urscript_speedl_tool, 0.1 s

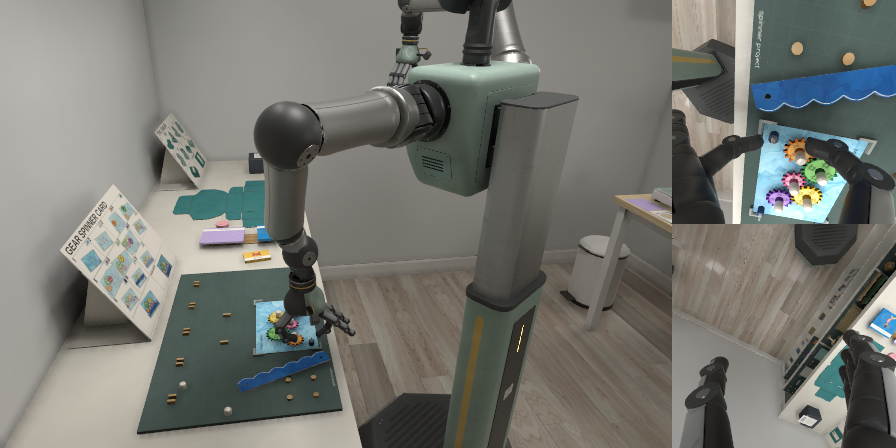R 264 256 1740, 0 100 0, -72 0 -69, 126, tips 0 -75 145, 23 74 147, 0 74 147, -23 74 147. L -59 699 857, 5 100 2, -97 5 -26, 42, tips 0 31 129, 23 -103 129, 0 -29 131, -23 -102 129. Base. Camera 744, 1 42 91, 100 -1 0

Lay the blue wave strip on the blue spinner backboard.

speedl(in_tool([0.000, 0.000, 0.000, 0.00, 0.00, 0.00]), a=5) # right
rq_move(0) # right
set_thumb([0.000, 0.000, 0.000]) # right
set_index([0.000, 0.000, 0.000]) # right
set_middle([0.000, 0.000, 0.000]) # right
set_ring([0.000, 0.000, 0.000]) # right
speedl(in_tool([0.032, 0.024, -0.004, -0.01, 0.00, 0.68]), a=5) # left
rq_move(170) # left
set_thumb([0.000, 0.000, 0.000]) # left
set_index([0.000, 0.000, 0.000]) # left
set_middle([0.000, 0.000, 0.000]) # left
set_ring([0.000, 0.000, 0.000]) # left
set_base([0.000, 0.000, 0.00])
